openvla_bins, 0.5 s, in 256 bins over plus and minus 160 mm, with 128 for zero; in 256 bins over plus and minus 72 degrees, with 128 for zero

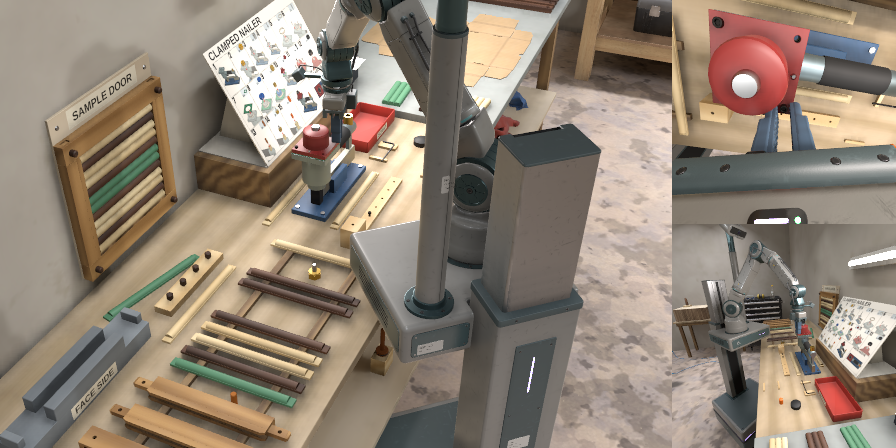R 2 -205 1943, 0 81 59, 16 -58 80, 12. Base. Camera 1179, -1 -81 -59

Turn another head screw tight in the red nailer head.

126 127 131 127 43 65 28 128 128 128
